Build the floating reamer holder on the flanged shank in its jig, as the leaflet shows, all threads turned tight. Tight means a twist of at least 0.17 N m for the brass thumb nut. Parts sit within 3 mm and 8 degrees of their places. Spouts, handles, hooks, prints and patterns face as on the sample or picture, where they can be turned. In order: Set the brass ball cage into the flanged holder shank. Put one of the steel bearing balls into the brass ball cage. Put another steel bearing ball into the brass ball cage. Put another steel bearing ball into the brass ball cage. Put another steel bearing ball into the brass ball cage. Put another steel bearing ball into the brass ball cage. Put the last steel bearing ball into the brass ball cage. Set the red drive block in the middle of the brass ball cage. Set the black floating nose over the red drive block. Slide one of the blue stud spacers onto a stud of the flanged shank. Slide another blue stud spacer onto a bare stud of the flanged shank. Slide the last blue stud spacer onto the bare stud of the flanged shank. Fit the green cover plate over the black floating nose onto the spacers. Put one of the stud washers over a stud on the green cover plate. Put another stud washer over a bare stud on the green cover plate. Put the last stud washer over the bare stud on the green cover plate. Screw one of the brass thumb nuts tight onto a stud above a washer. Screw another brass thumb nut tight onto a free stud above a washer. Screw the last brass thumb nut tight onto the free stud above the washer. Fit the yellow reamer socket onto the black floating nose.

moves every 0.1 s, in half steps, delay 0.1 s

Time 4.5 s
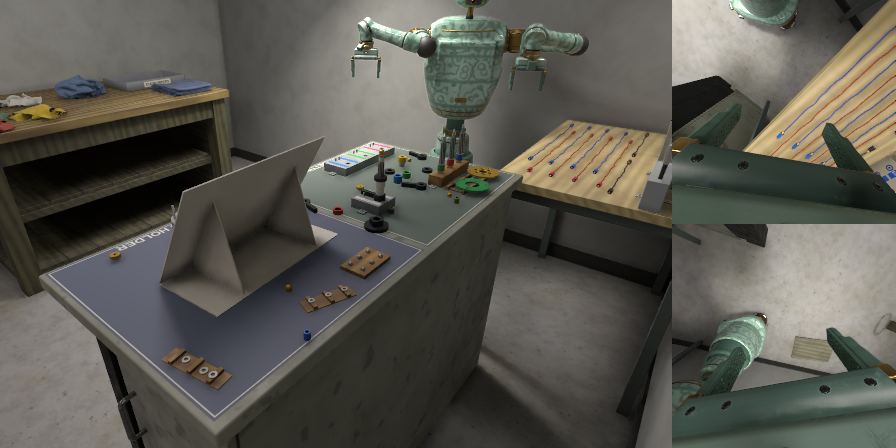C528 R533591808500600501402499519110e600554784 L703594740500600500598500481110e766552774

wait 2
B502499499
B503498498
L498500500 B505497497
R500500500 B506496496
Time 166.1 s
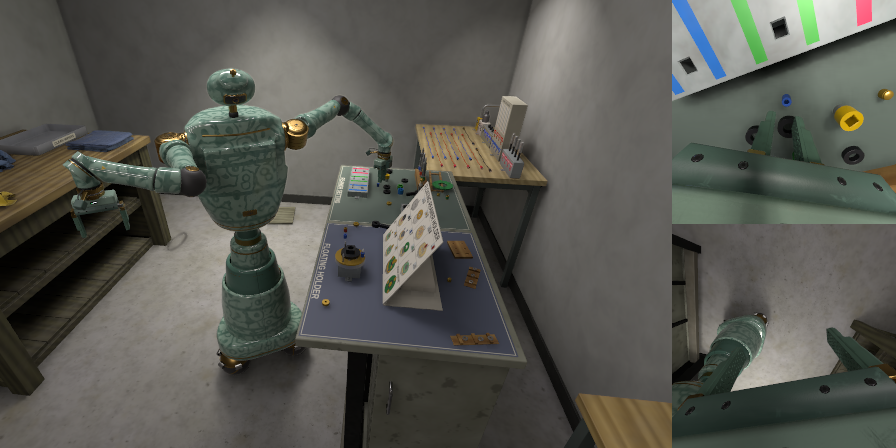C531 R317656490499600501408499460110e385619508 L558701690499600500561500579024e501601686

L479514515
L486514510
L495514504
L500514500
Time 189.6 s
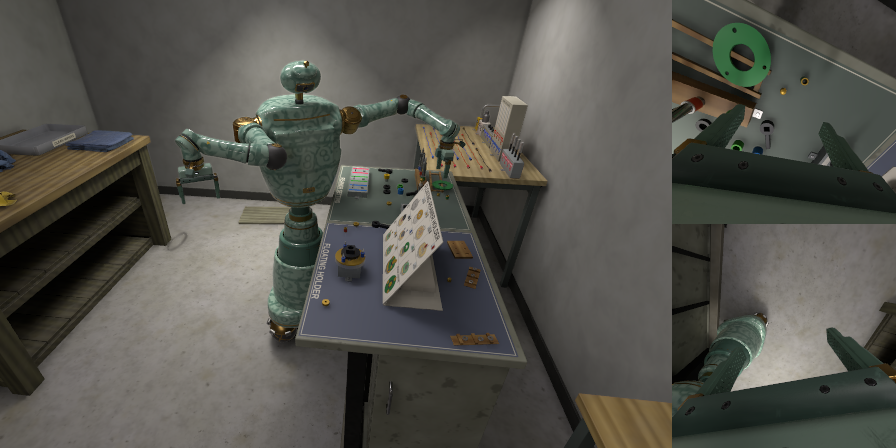C531 R373656547499600501408500461110e442619564 L632680671499600500506500400101e581607718

L548550581500504500500
L545550577
L536554562501502498500
L525558542
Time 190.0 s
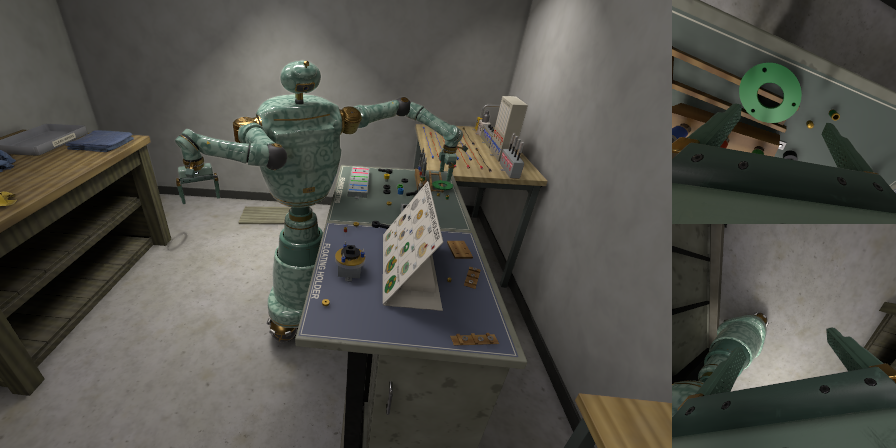C531 R374656547499600501408499461110e442619564 L641690685499600499504500400110e581610718

L512548522
L504534505
L498516499
L498504499
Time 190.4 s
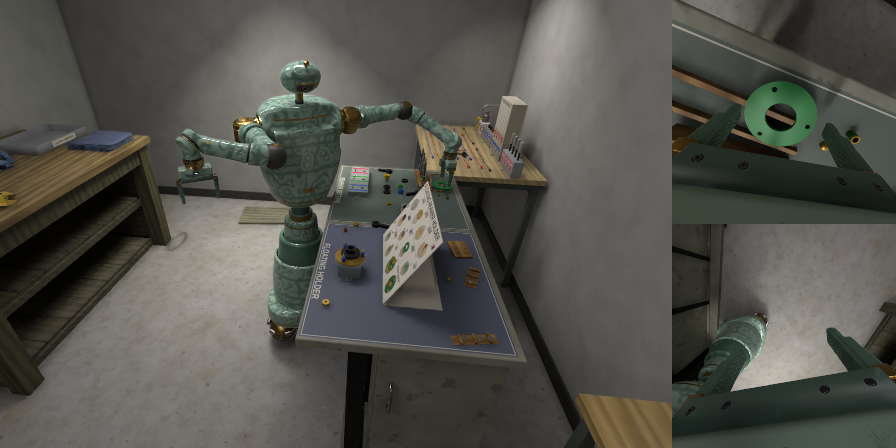C531 R374656547499600501408499461110e442619564 L643700689499600500504500400110e583613714

hold
hold
L494504501
L492508502
L491510503
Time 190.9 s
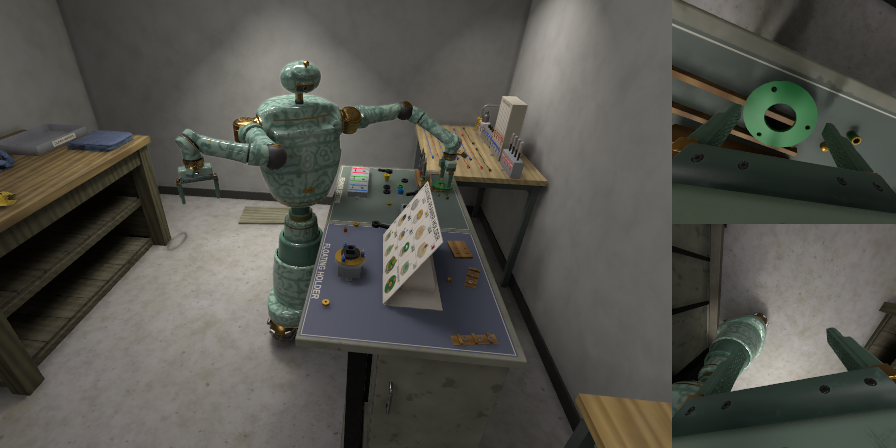C531 R374656547499600501408499461110e442619564 L643701690499600500504500400110e583613715

L491510503
L493510503
L499512502
L500512500
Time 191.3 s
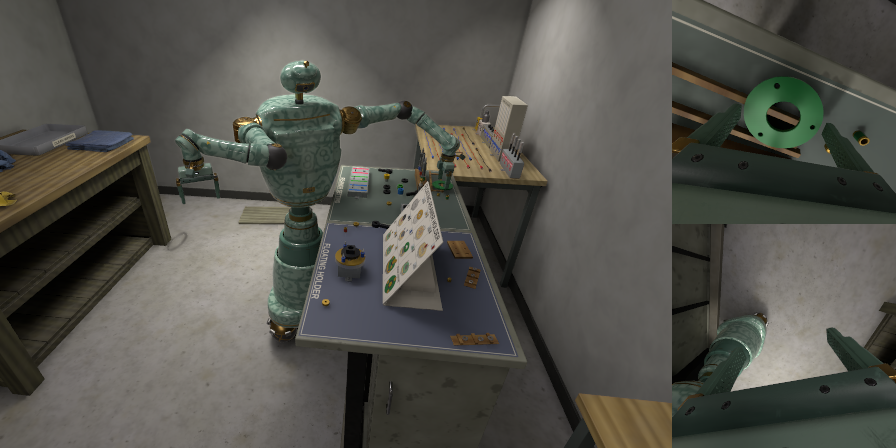C531 R374656547499600501408499461110e442619564 L641703690500600500504500400110e583613715

L500510500
L500508500
L498508499
L498504499
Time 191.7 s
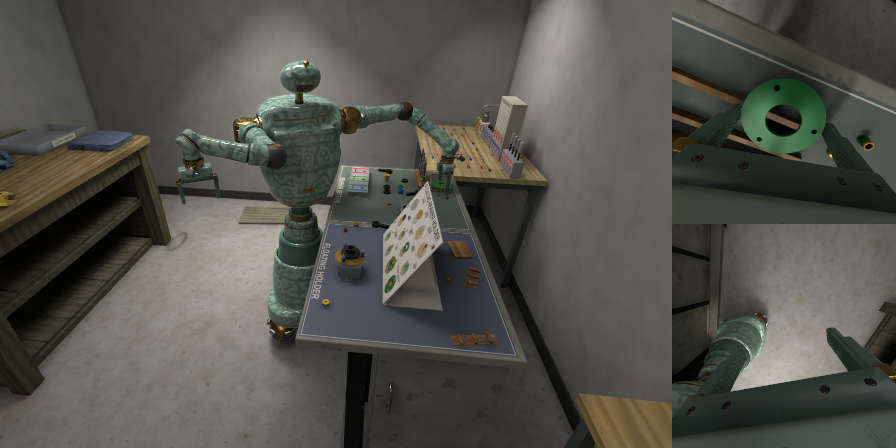C531 R374656547499600501408499461110e442619564 L641705690499600500504500400110e583614714

hold
hold
L500502500500500500460
L500502500500500500460
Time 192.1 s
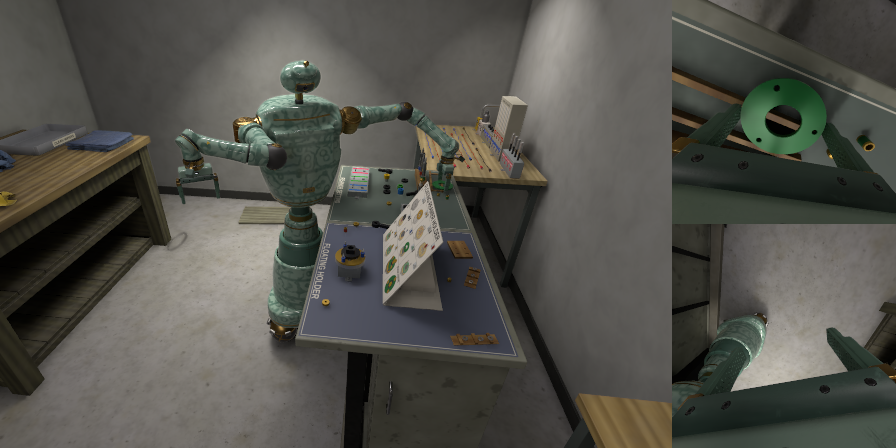C531 R373656547499600501408499461110e442619564 L641705690500600499504499400110e583614714

L498502499500500500460
L498502499500500500490
L498502499500500500490
L498502499500500500490
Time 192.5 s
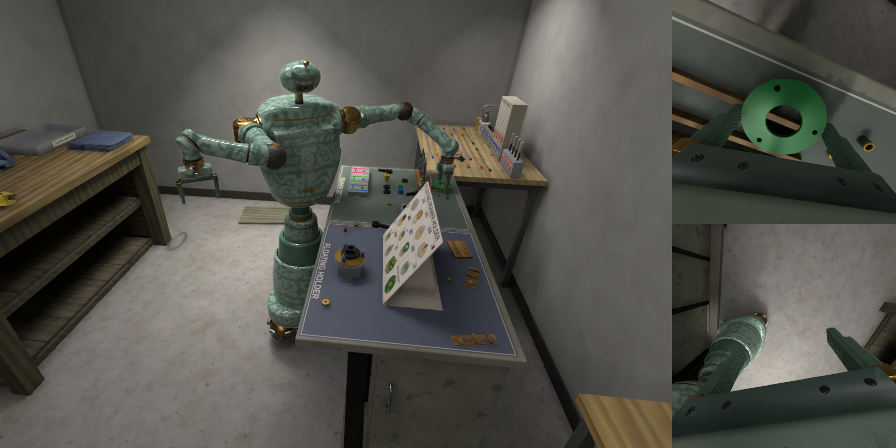C531 R373656547499600501408499461110e442619564 L641705690500600499504499400107e583614714

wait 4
L500488500
L498470499
L498438499
L496410500500498500500
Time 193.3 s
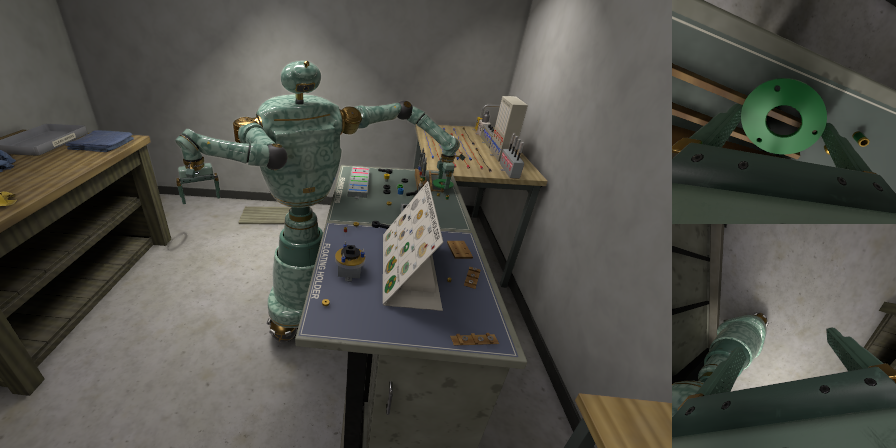C531 R374656547499600501408499461110e442619564 L641699690500600500504500400107e582611717

L493394500500492500500
L489390498500488500500
L489386495500486500500
L489386495499486502500e485474516
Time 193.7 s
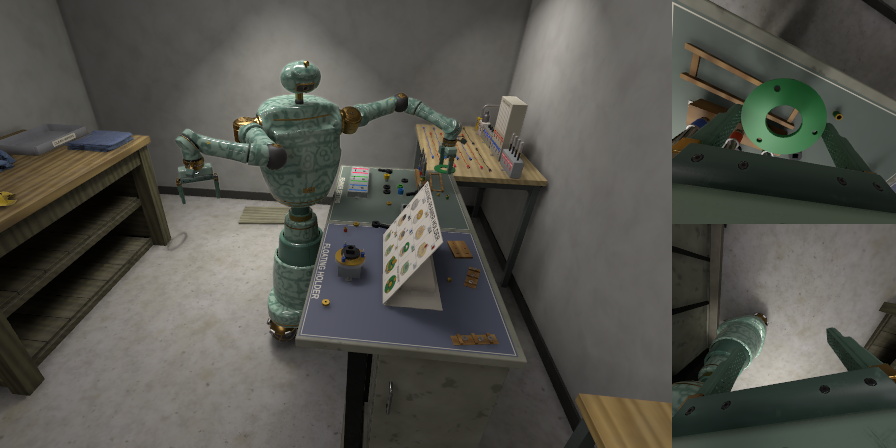C531 R374656547499600501408499461110e442619564 L639676689500600500512500401107e577603723

L489394495499488502500
L491408496500488500500
L492430497500492500500
L494454498500494500500
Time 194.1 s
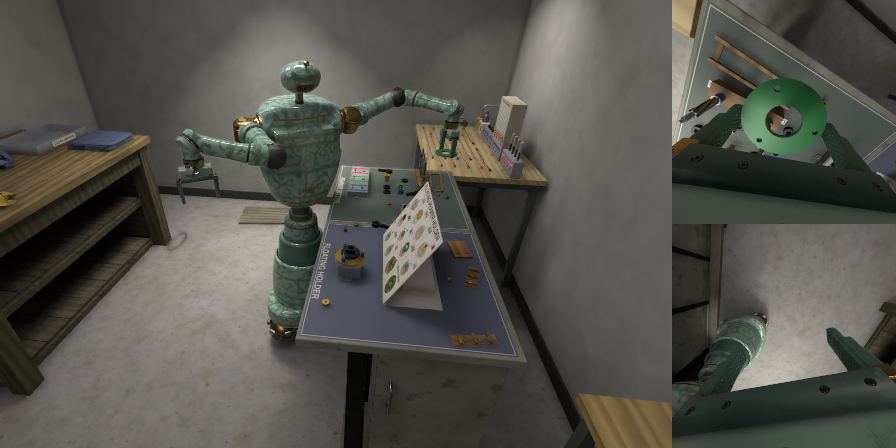C531 R374656547499600501408499461110e442619564 L637657689500600500520500402107e574598724

L497478498
L498492499
hold
hold
B501499500
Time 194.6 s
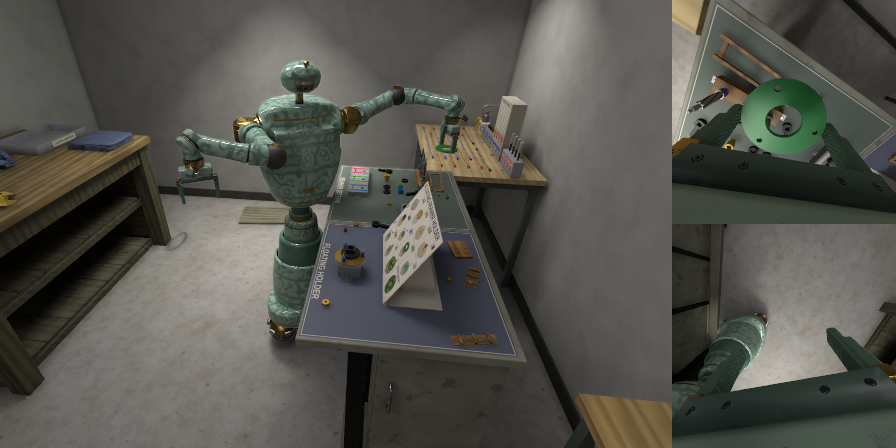C531 R374656547499600501408499461110e442619564 L637654688500600500521500402107e574597724

B502497502
B504493504
B507490506
B509486507
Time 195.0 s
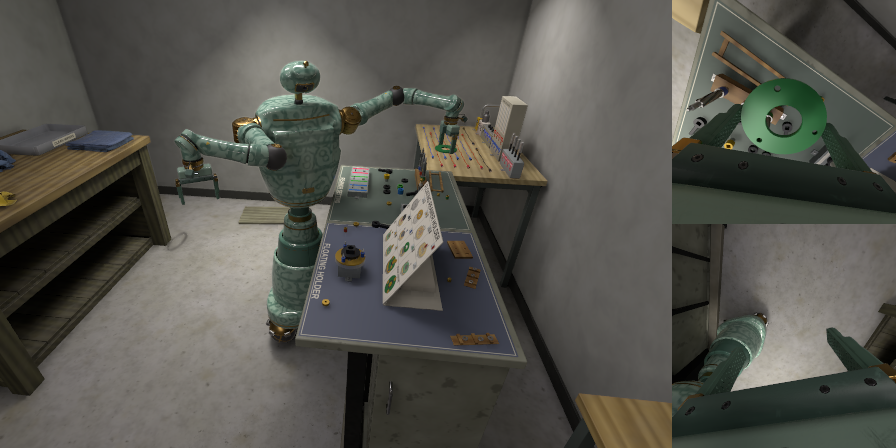C531 R373656544499600501408499460110e442619563 L636654688500600500522500402107e573597724

L498496499 B511483509
B513479512
B516476514
B518473515
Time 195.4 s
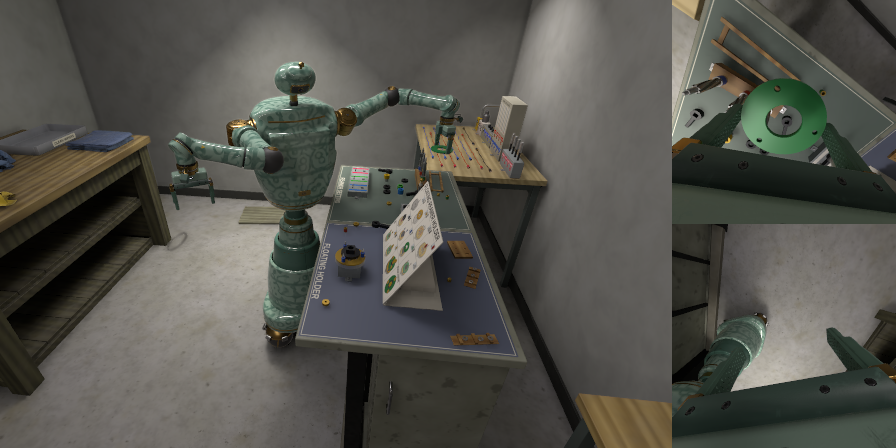C531 R372656532499600500410499457110e439619552 L629654686500600500526500403107e564597718

B520470516
B521467518
B523465520
B525462522
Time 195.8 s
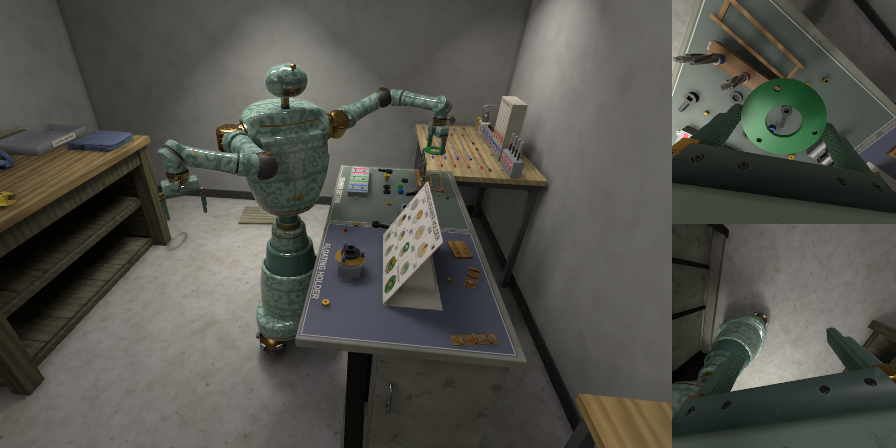C531 R370656516499600501412499453110e437619542 L620654681500600500530500405107e555597712

B527459523
B529457524
B530456525
B531454526
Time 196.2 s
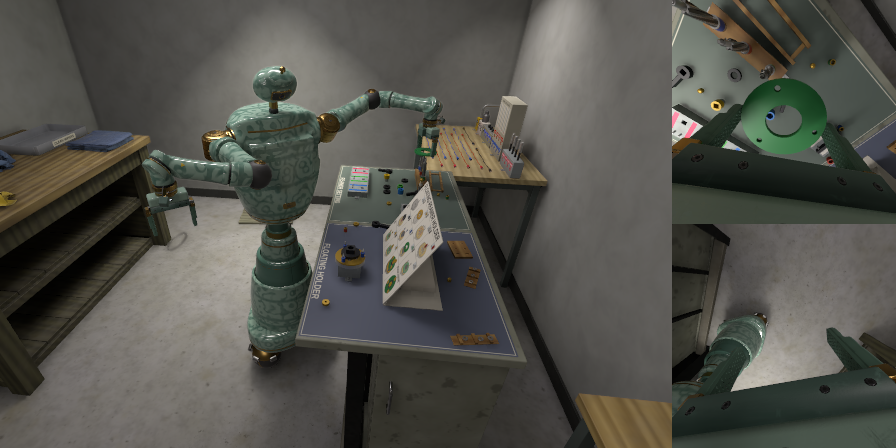C531 R369656489499600501416499446110e434619518 L605654674500600500538500407107e537597698

B532452527
B533450527
B534449528
B535448529
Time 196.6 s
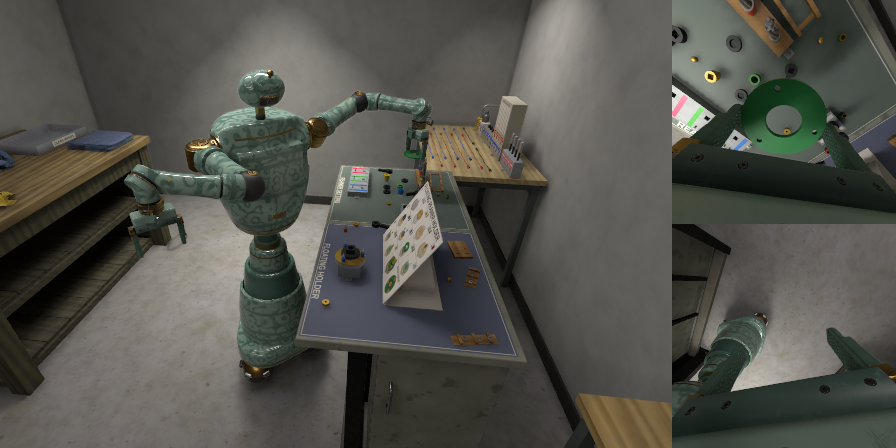C531 R371656461499600500421499439110e433619495 L590654665500600500545500411107e520597683

B535449529
B535448529
B535448530
B535447530
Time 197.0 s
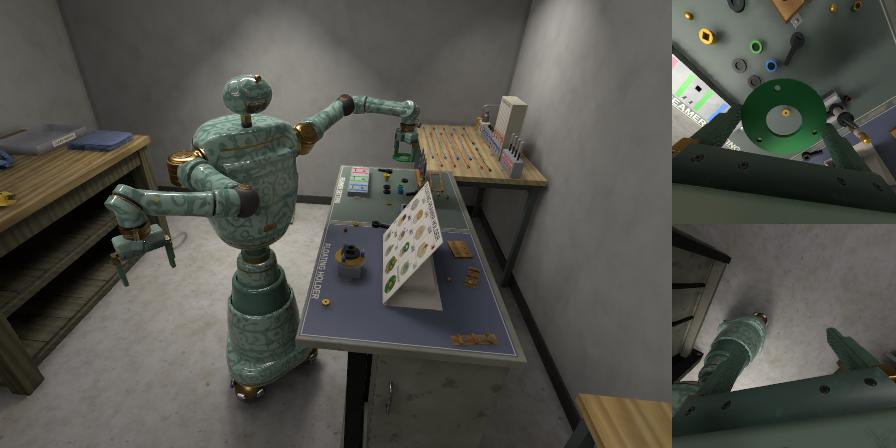C531 R375656431499600500427499432110e434619471 L575654654500600500553500415107e504597666

B535448529
B535448529
B535449529
B534450528
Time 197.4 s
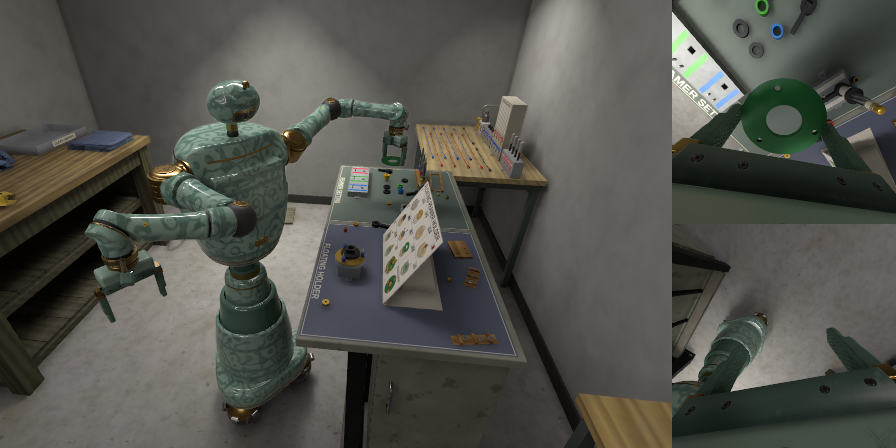C531 R382656401499600500433499426110e437619446 L561654641500600500560500420107e489597647

B532451527
B531453526
B531455525
B529456524
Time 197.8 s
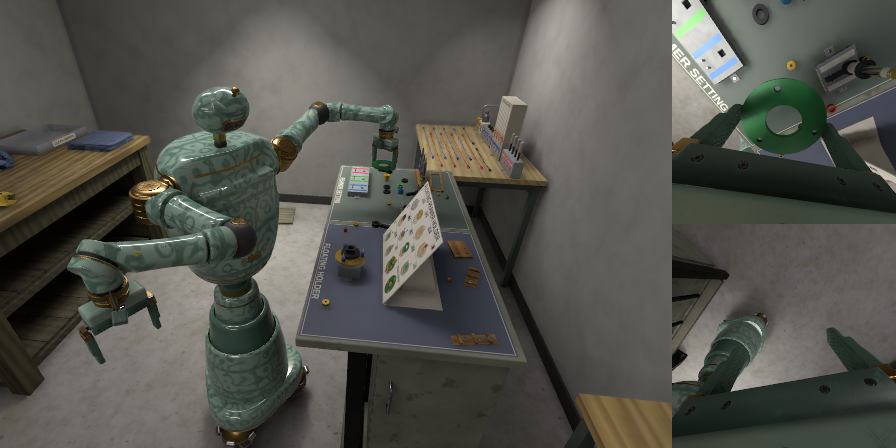C531 R390656375499600500439499421110e442619425 L550654629500600500567500425107e477597629

B528458524
B526461522
B525463521
B523465519
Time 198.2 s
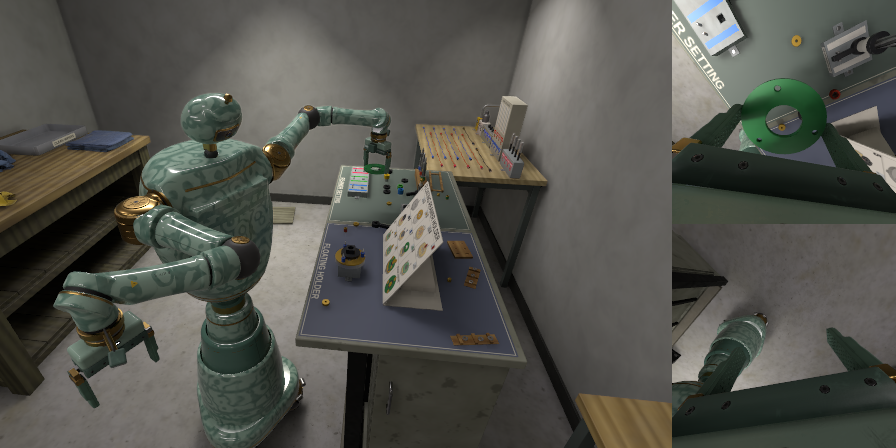C531 R399656354499600500445499417110e447619407 L541654618500600500572500430107e469597613

B521468518
B518472516
B517474514
B515477512
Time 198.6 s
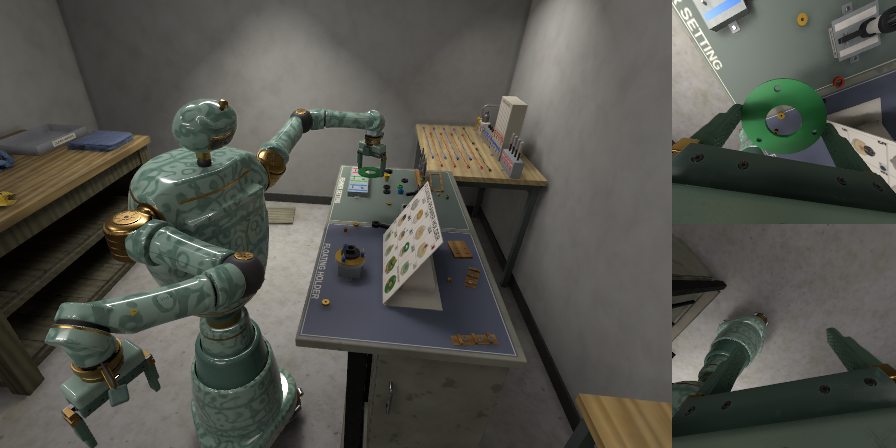C531 R406656339499600500449499414110e451619394 L535654609500600500575500434107e463597601

B512481511
B510484509
B508488507
L499498502 B506491505
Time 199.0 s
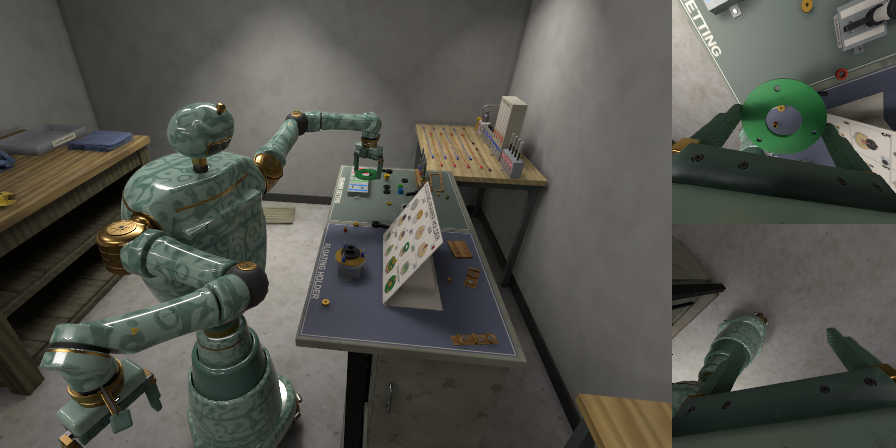C531 R411656330499600500452499413110e454619387 L531654604500600500577500436107e460597594

B503495503
B502498501
B502498501
B503496503
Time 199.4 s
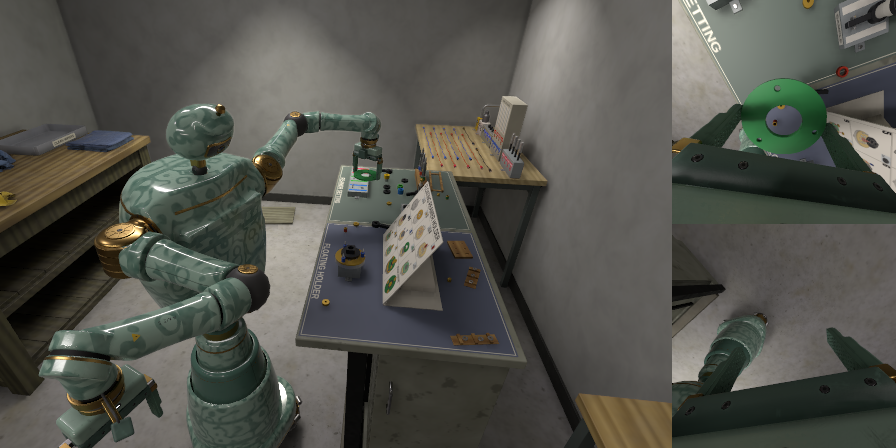C531 R412656329499600500452499412110e455619385 L531654604500600500577500437107e459598592

B505494505
B508491507
B510488509
B512486510
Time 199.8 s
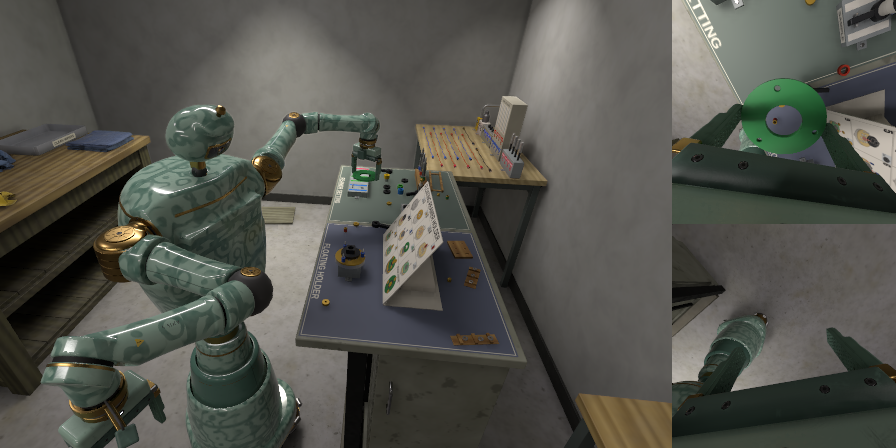C531 R416656324499600500454499411110e458619381 L529654601500600500579500438107e458598589

B514484512
B516482514
B519480516
B521477517
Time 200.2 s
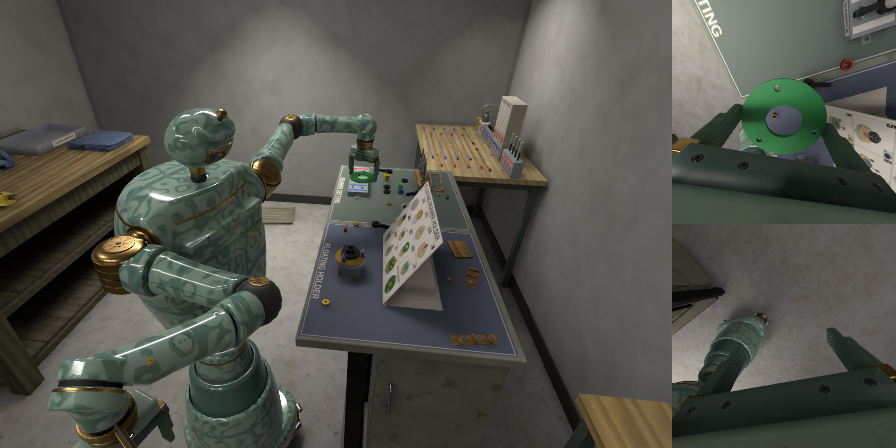C531 R423656316499600500457499410110e462619376 L527654597500600500581500441107e456598583

B522475519
B524473520
B525472521
B527470523
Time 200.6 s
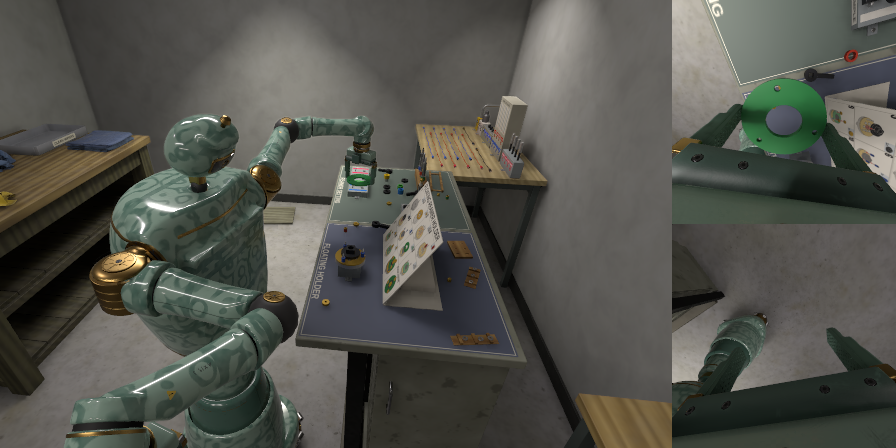C531 R436656303499600500462499407110e471619366 L523654590500600500584500446107e453598572

B529469525
B530467525
B531466526
B532465527
